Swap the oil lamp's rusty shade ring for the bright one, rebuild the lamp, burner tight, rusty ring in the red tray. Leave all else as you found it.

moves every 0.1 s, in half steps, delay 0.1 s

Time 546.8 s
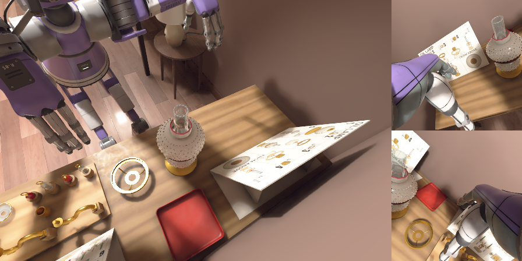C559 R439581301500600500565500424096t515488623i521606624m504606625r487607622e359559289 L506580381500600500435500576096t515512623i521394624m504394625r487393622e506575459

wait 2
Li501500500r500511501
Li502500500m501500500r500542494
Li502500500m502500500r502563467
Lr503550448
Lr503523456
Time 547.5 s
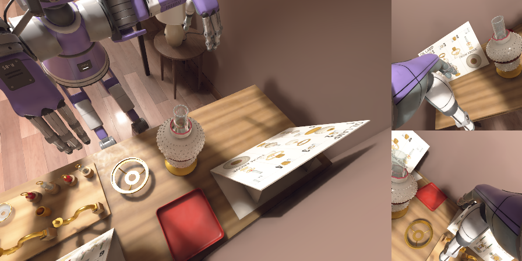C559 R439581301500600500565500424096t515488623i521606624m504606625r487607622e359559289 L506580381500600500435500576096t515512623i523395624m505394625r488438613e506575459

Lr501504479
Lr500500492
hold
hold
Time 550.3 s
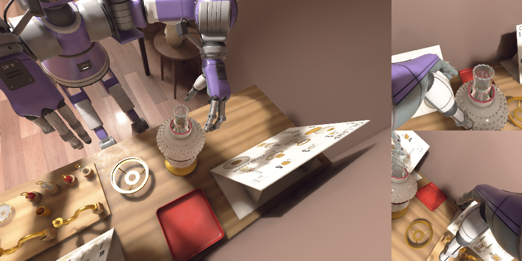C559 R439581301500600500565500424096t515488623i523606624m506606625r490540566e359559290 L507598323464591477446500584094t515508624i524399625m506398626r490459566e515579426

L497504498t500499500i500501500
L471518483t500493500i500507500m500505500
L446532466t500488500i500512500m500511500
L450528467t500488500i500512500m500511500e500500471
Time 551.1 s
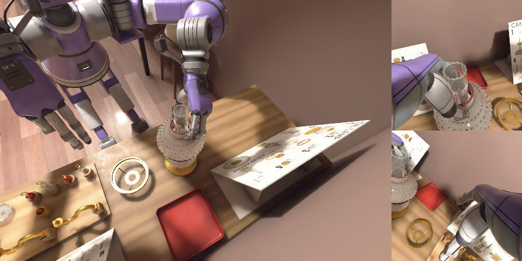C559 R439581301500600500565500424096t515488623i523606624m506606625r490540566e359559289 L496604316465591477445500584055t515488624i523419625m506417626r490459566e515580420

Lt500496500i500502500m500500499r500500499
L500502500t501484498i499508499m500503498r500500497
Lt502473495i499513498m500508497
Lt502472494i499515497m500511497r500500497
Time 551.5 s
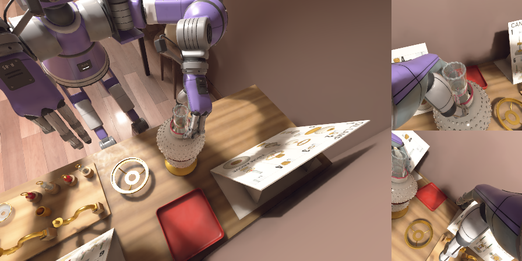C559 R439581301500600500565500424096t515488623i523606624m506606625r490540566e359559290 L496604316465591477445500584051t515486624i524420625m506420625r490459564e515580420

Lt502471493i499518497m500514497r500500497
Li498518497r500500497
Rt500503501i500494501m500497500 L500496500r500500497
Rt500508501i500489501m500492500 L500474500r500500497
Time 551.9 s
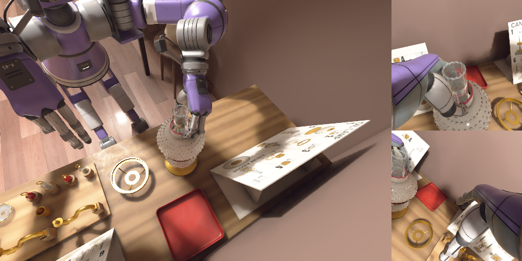C559 R439581301500600500565500424096t515488623i523605624m506606625r490540566e359559290 L496604316465591477445500584050t515486624i524421625m506420625r490459561e515580420

Rt500512501i501486501m500488500 L500444500
Rt500512500i501490500m500488500 L500410500t503470493r500499497
Rt500504500i500496500m500495500 L500382500e488446482
Rt500505500i500498500m500495500 L500368500e482436476
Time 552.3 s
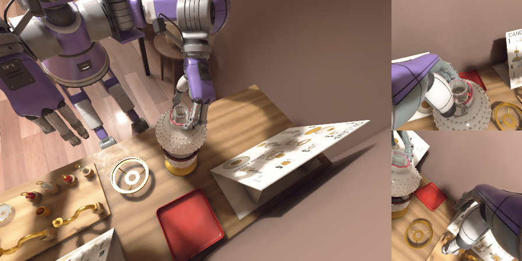C559 R440581301500600500565500424075t515501624i524590626m506593625r490540566e359559289 L496590316465591477445500584050t514486624i524421625m506421625r490459557e514576418

R504500501t500505500m500498500 L499366502r500499499e477434473
R526500505500496500500t500512500i500495500m500495500r500500498 L500368507
R554500512500490500500t500502500i500499500m500499500r500500499 L500372514500498500500
R589498521500486500500t500498500i500501500m500499500r500500501 L502392530500496500500
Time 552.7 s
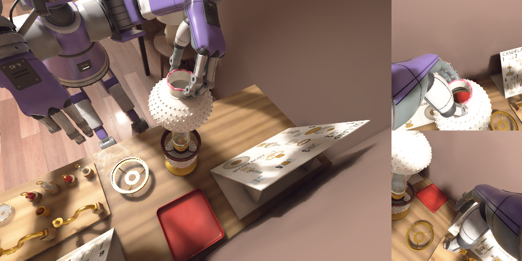C559 R443581302500600500567500426064t515509624i524587626m506589625r490540565e361559290 L496560317464591477445500584050t514486624i524421625m506421625r490457556e509561412

R615498526500482500500r500500501 L504420548498494499500
R629498530500478500500 L505470573498492499500e510504540
R633498531498478499500 L507520591500490500500e526536573
R630500528499480497500 L515556596500490500500e528552595
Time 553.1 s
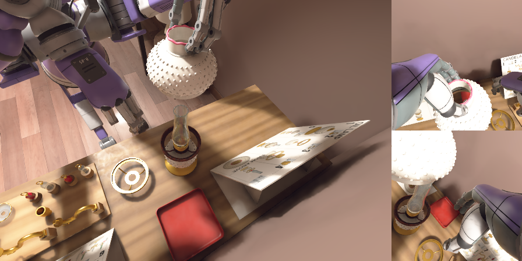C559 R468580308499600500577501436068t515505624i524589626m506589625r490540566e382557292 L496549330466591475441500581050t514486624i524421625m506421625r490457556e507555414

R621498527499480497500 L521574598500488500500t504470493r500499500e522560608
R594498521499484497500 L534588590502488501500e513566611
R563498513499490497500 L544594575502488501500
R530502505499494497500 L546596550502490501500
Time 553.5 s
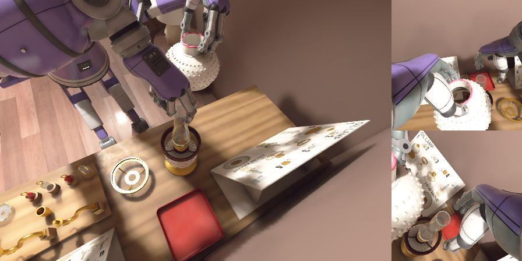C559 R493580313499600500585501447069t515505624i524589626m506589625r490540566e404557303 L504568351469591471433501574050t515486624i524421625m506421625r490457556e512571442

L546602533502492501500
R500500500 L536612519
L523624513500498500500
L514628507500498500500
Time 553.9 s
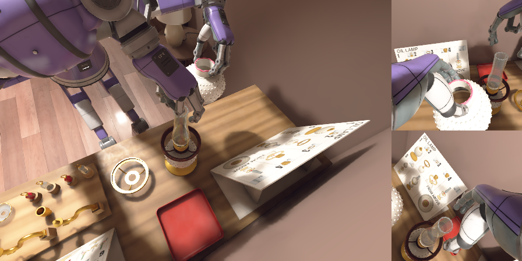C559 R494580313500600500586500448069t515505624i524589626m506589625r490540566e405557303 L511589356470591470430500572050t515486624i524421625m506421625r490456556e510580453

L508626506500498500500
L505628503
L503622502
L502608501
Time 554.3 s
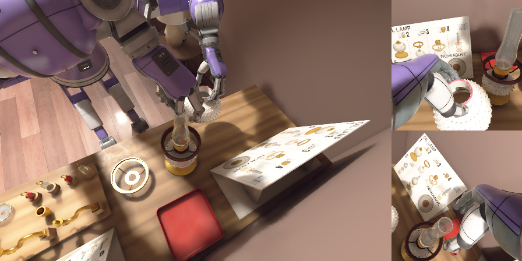C559 R494580314500600500586500448069t515505624i524589626m506589625r490540566e405557303 L513617357470591470430500571050t515486624i524421625m506421625r490456556e506588463

L502598501
L502578501500498500500
L502562501
L500544500
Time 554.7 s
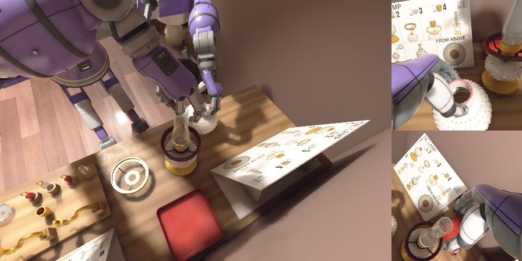C559 R494580314500600500586500448069t515505624i524589626m506589625r490540566e405557303 L514637357470591470429500571050t515486624i524421625m506421625r490456556e505591465

L499528502
L500512500
L500502500
hold
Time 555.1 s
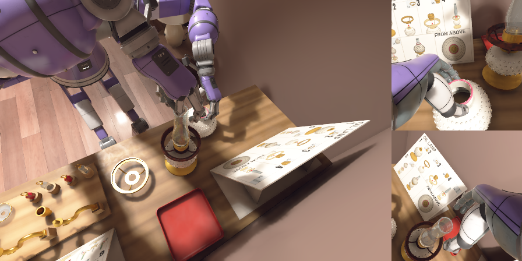C559 R494580314500600500586500448069t515505624i524589626m506589625r490540566e405557303 L513643357470591470429500570050t515486624i524421625m506421625r490456556e505592464

hold
R506540509t500506500i500495500m500494500 L500502500t502485498i499509499m500506499
R512576515t500512500i500490500m500489500 Lt499500500i500501500m500501500
R508570510t500512500i500489500m500488500 Lt500501500i500499500m500499500
R502544504t500511500i500489500m500488500 Lt500501500i500498500m500498500
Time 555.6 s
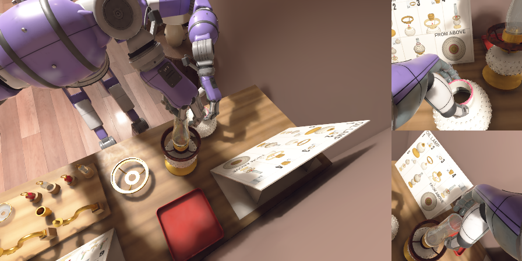C559 R495591316500600500586500448053t515513624i524582626m506581625r490540566e406561302 L514643357470591470429500570052t515488624i524420625m506420625r490456556e505592464

R499520502t500510500i500488500m500488500 Lt500501500i500498500m500498500
R500508500t500509500i500487500m500489500 Lt500502500i500497500m500497500
Rt500509500i500494500m500495500 L500500500t500508500i500492500m500492500r500502504
Rt500503499m500498499 Lt500512500i500488500m500487500r500503506
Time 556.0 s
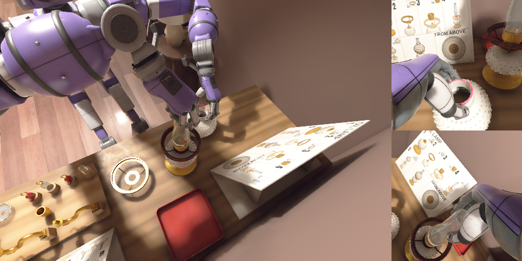C559 R496595316500600500586500448032t515522625i524568626m506569626r490540566e406563300 L513643357470591470429500570058t515490624i524417625m506417625r490457556e505592464

Rt501513496i499494498m500494497r500500498 Lr500503507
Rt502522493i498489496m500489495r500500497 Lm500495500r500501505
Rt502525492i498488496m500488495r500500497 Lr500500504
Rt501521494i499490497m500490496r500500497
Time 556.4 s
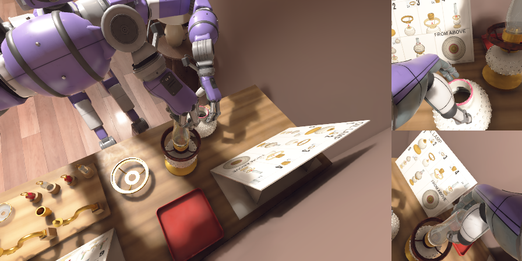C559 R496595316500600500586500448030t516523624i524568625m506568625r490540564e406563300 L513643357470591470429500570080t515501624i524406625m506406625r490460564e505592464

Rt501516496i499492498m500492498r500500497 L500486500t500494500i500505500m500505500r500500502
Rr500500497 L500460500t500490500
Rr500500497 L499430494500510500500t500495500i500505500m500505500
Rt501517496r500501497 L496400485500526500500t500495500i500505500m500505500
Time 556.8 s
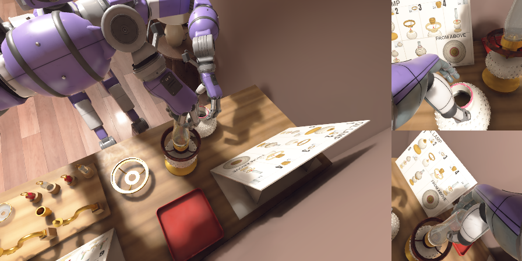C559 R496595316500600500586500448030t515523624i524568625m506568625r490540560e406563300 L513637357470591470430500571069t515494624i524410625m506410625r490460566e505592465

R500486500 L493400471502548501500i500505500m500505500
R499462502 L487424458503578499500t500496500i499502500m500502500r500500499
R490450519500492500500r500501498 L482454447500596500500t500499500i500501500m500501500r500500499
R471454551500476500500t501518496m499491497 L478476442498602499500t500494500i500503500m500503500e537508371
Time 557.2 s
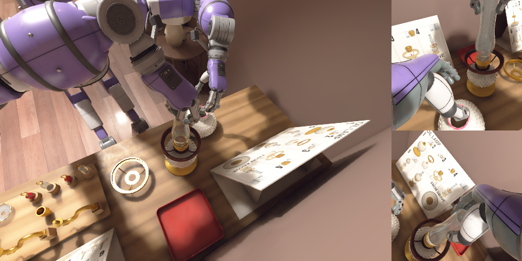C559 R495589316500600500586500449030t515523624i524568625m506568625r490541558e406562301 L511618351460591487468499595061t515491624i524415625m506414625r490460566e510590455

R453468582500462500500t502521494i499491497m499490496r500501499 L475488443495604497500t499500500i500501500m500501500r500500501e528502353
R440488602500454500500t502523493i498489497m500488495 L474492445494604494500t500501500r500500501
R443504601500454500500t502524493r500501500 L473492446492604490500
R456510577502464501500 L473494446489602488500
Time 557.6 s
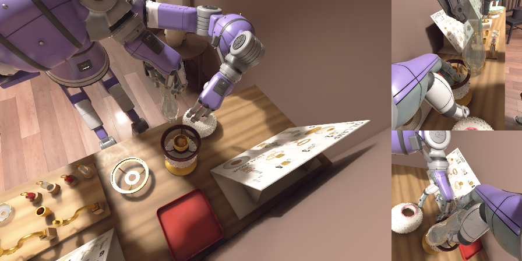C559 R484584335501600499597499476029t515523624i524568625m506568625r490543556e402559300 L506615339465592516546502589059t515490624i524416625m506416625r490460566e516592424

R471524548502476501500 L474494449484600485500
R486554522 L473494451481600482500e452464370
R497588505502496501500 L473494453479600481500e444450389
R499618502 L475494455474602481500e441444408
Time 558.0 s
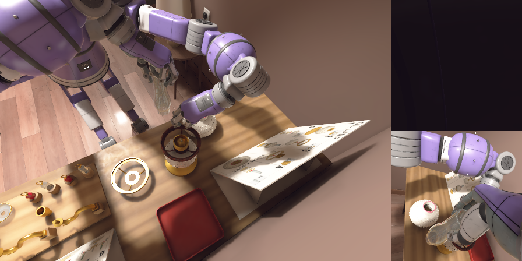C559 R479593344501600500600499491029t515523624i524568625m507568625r490543556e400563297 L501614328490597521595503532060t515490624i524416625m506415625r490460566e509588392

R499626502 L477498458472600481500e446444429
R499616502 L478506461472596481500e457454452
R499598502 L483520467475578483500e474476471
R500580500 L491532477483552489500e489494488
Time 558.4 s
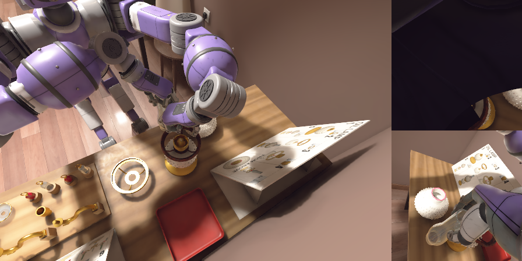C559 R479619344500600500600500491029t515523624i524568625m507568625r490543556e400576293 L496615319512599499591488460060t515490624i524416625m506415625r490460566e497576376

R502560501 L495532489492528494500e498500496
R500544500 L498518496
R500526500
R500510500
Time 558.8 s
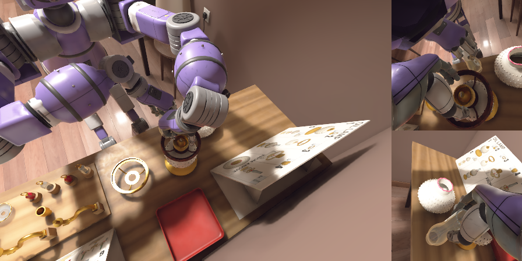C559 R479632344500600500600500491029t515523624i524568625m507568625r490543556e401585292 L495620316515598491582483445060t515490624i524416625m506415625r490460566e496576374

L500500500
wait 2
R500502500500502500500t501514497i499494499m499493498
Rt500501500i500499500m500499500
R500502500500502500500t500499500i500501500m500501500
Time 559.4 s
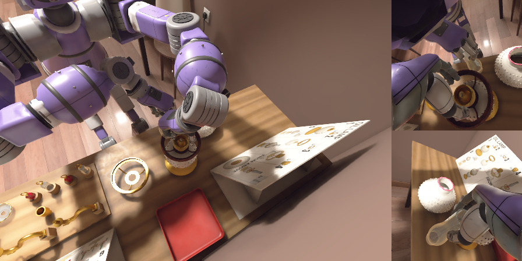C559 R479632344500600500600500491030t515523624i524568625m506568625r490543556e401585292 L495620316515598491582483445060t515490624i524416625m506415625r490460566e496576374

R498502499500504500500t500499500i500501500m501501500
Rt500499500i500502500m500502500
R500496500t500498500i500503500m500503500
R500474500500498500500t500492500i500509500m500509500r500499503
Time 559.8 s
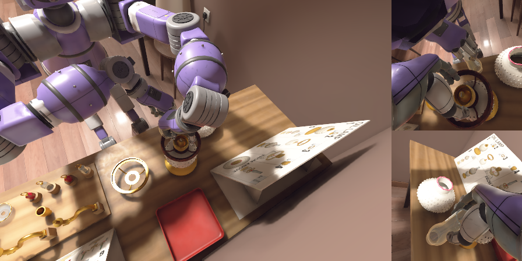C559 R479632344500600500599500489034t515521624i524570625m507570625r490543556e401585292 L495620316515598491582483445060t515490624i524416625m506415625r490460566e496576374

R500448500500496500500t500488500i500513500m500513500r500498506
R489436502500496500500i500511500r500497507
R468436508t500495500r500498506
R429452517r500499504
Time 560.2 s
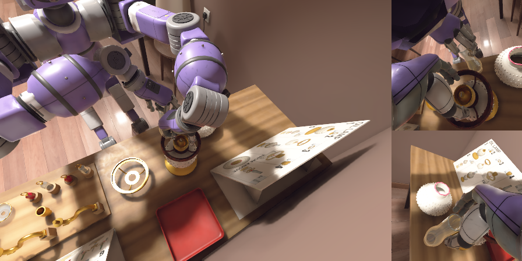C559 R478623344500600500600500491057t515511624i524582625m507583625r490541562e400580292 L495620316515598491582483445060t515490624i524416625m506415625r490460566e496576374

R394466519e438466481
R386476492
R390480456501502503500r500500501
R414484417
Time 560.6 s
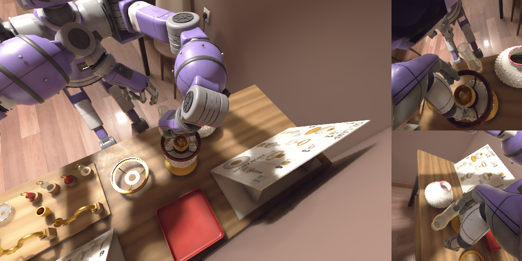C559 R458614346501600500600499491060t515509624i524584625m507584625r490540565e386574288 L495620316515598491582483446060t515490624i524416625m506415625r490460566e496576374

R441484386
R465486376
R477488379
R486492405e443512506
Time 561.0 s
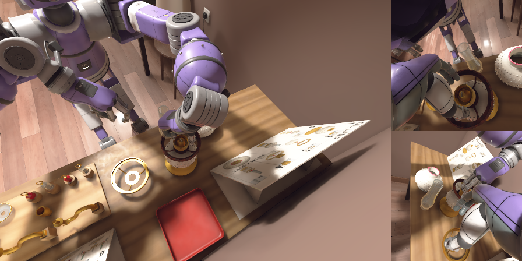C559 R444611324500600500600500490060t515509624i524584625m507584625r490540566e358579284 L495620316515598491582483445060t515490624i524416625m506415625r490460566e496576374

R493496435e469504503
R498498467e487500501
hold
hold
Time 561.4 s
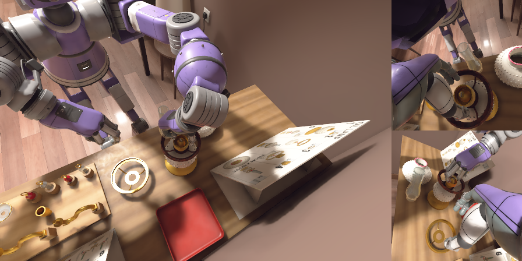C559 R442609308500600501600500491060t515509624i524584625m507584625r490540566e350581285 L495620316515598491582483445060t515490624i524416625m506415625r490460566e496576374

hold
L500522500t500497500i500503500m500503500
L500540500t500495500i500505500m500505500
L502538501i500505500
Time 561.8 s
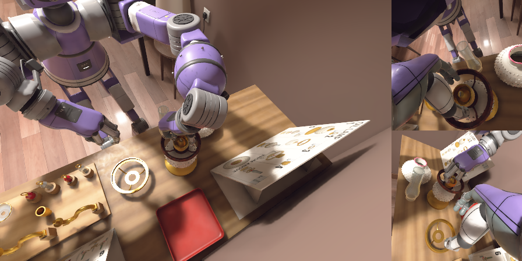C559 R442609308500600500600500490060t515509624i524584625m507584625r490540566e350581285 L495623316515598491582483445057t515489624i524417625m506417625r490460566e496577374

L500522500499500502500t500496500i500505500m500505500
L500510500t500496500i500505500m500505500
L500504500500498500500t500496500i500505500m500505500
L500500500500494500500t500501500i500502500m500505500
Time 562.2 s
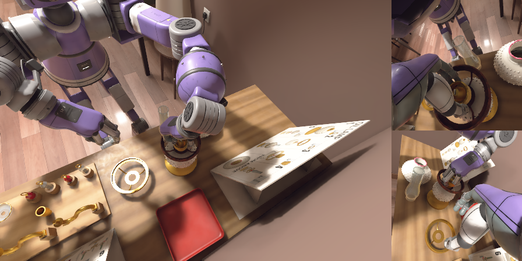C559 R442609308500600500600500490060t515509624i524584625m507584625r490540566e350581285 L495627316514599490582483446046t515484624i524423625m506423625r490460566e497580375

L500500500500490500500t500494499i500503499m500502499r500500499
L500500500500474500500t501486498i499506499m500505499r500500497
L499500497500452500500t502479496i499509498m500508497e518500524
L499500497500424500500m500509498r500500497
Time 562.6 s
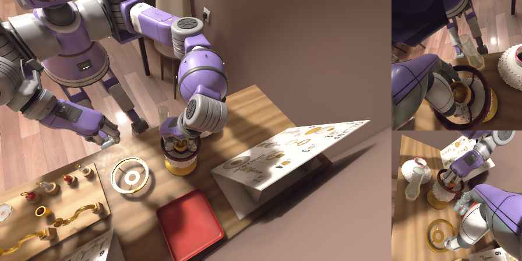C559 R442610308500600500600500490060t515509624i524584625m507584625r490540566e350581285 L495627316516599493589483459044t515483624i524425625m506424625r490460564e498580376

L499500497498400499500t502480496i499511498m500511497r500500497e541492561
L501500496498390499500r500500497
L502500497500386500500m500510498r500500497
L502500497499388502500r500500497e533482570
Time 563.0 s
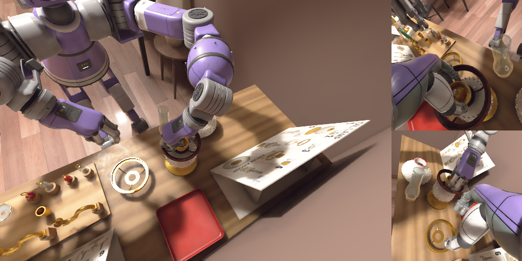C559 R442609308500600500600500490060t515509624i524584625m507584625r490540566e350580285 L495627316516598508590482540042t515483624i524425625m506425625r490460560e507579391

L504500498497386501500
L504500498498390499500r500499498e513462557
L504500498500392500500
L504500501500394500500
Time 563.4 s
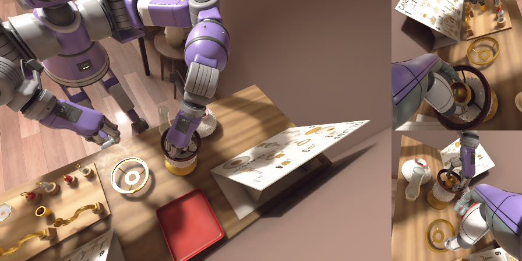C559 R442610308500600500600500490060t515509624i524584625m507584625r490540566e350581285 L495627316507598516539482590042t515483624i524425625m506425625r490459558e510574401

L504500501500396500500r500499499e489452509
L504500501500396500500
L503500502500396500500
L503500502500392500500r500499499
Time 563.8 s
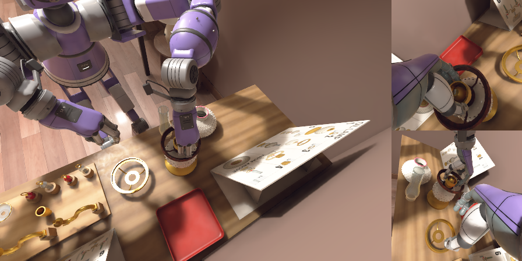C559 R442609308500600500600500490060t515509624i524584625m507584625r490540566e350581285 L495627316493598516463482591042t515483624i524425625m506425625r490458557e508564403

L503500502500390500500
L502500504500388500500
L501500503500388500500
L501500503502388501500
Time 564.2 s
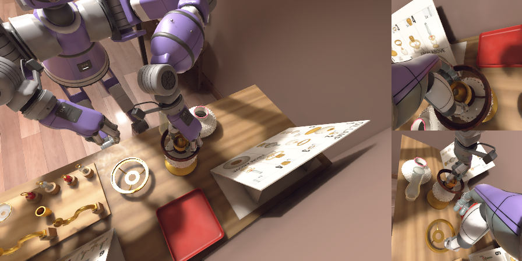C559 R442609308500600500600500490060t515509624i524584625m507584625r490540566e350581285 L496627316484598505408483534042t516483624i524425625m506425625r490457556e503558394

L501500503502386501500e461500436
L501500503501386498500
L498500503501386498500
L498500503500388500500e470518454
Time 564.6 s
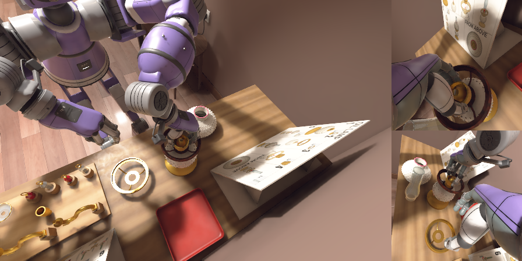C559 R442609308500600500600500490060t515509624i524584625m507584625r490540566e350581285 L496627316485599492414483452042t515483624i524426625m506425625r490457556e495559381

L498500503500390500500t503479496e468512457
L497500501500416500500
L500500500500462500500
L500500500
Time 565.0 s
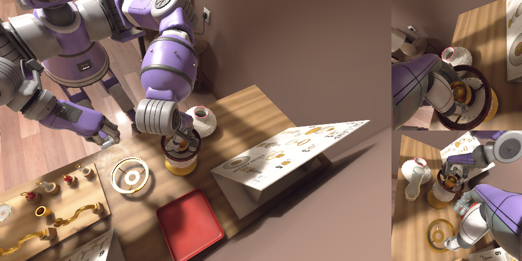C559 R442610308500600500600500490060t515509624i524584625m507584625r490540566e350581285 L495627316494599484464483408042t516483624i524426625m506425625r490457556e489562373

hold
Lt502480496
Lt501490499i499505500m500504499
L500500500500502500500t499500500i500499500m500500501
L500500500500514500500t500501500m500499500
L501500498499532502500t500501500i500499500m500498500
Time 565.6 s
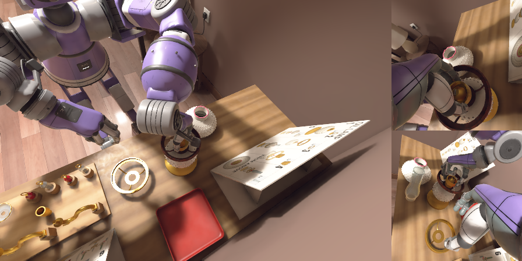C559 R442609308500600500600500490060t515509624i524584625m507584625r490540566e350581285 L495627316494599484464483408044t516484624i524425625m506424625r490457556e489562372

L503500499499560502500t500502500i500498500
L504498498500590500500t500503500i500497500m500497500e515474532
L502494497500608500500t499504500i500496500m500496500r500502504
L501494498500612500500t499502500i499497500r500501505
